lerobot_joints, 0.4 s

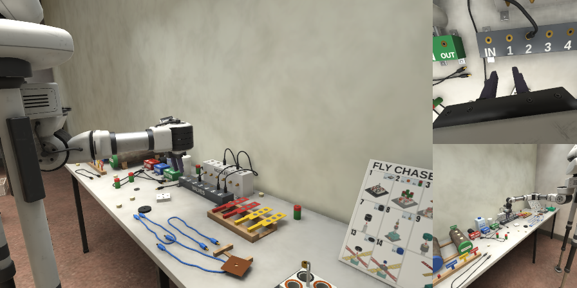R joints 38 89 -91 94 79 -84 65, 818 75 106, 18 -3 -98, -16 -99 0, 32. Torso joints 622. Base. Camera -111 -803 504, 80 56 -22, 57 -82 -4
{"j1.pos": 38.3, "j2.pos": 88.8, "j3.pos": -91.3, "j4.pos": 93.6, "j5.pos": 79.3, "j6.pos": -84.3, "j7.pos": 65.4, "grip.pos": 29, "t1.pos": 622.4, "forward.pos": 0.0, "left.pos": 0.0, "turn_left.pos": 0.0}

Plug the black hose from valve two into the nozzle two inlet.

{"j1.pos": 28.0, "j2.pos": 86.6, "j3.pos": -87.9, "j4.pos": 74.0, "j5.pos": 92.7, "j6.pos": -94.8, "j7.pos": 60.6, "grip.pos": 29, "t1.pos": 622.8, "forward.pos": 0.0, "left.pos": 0.1, "turn_left.pos": 0.0}
